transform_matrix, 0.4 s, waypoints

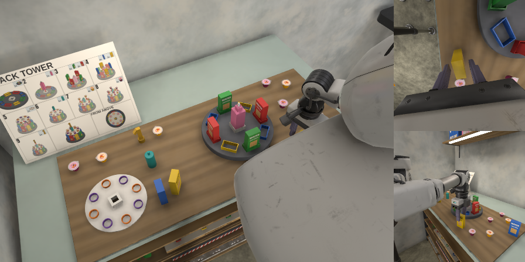R 491 -203 77, 0 0 -100, 96 27 0, 44. Base. Camera 82 297 862, 58 -22 -78, -42 -91 -6
matrix: -0.275 0.962 0.000 0.491 0.962 0.275 0.000 -0.203 0.000 0.000 -1.000 0.077; gripper: 0.044
base: 0.000 0.000 0.000

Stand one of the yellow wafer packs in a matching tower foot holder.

matrix: -0.274 0.962 0.000 0.490 0.962 0.274 0.000 -0.203 0.000 0.000 -1.000 0.076; gripper: 0.018
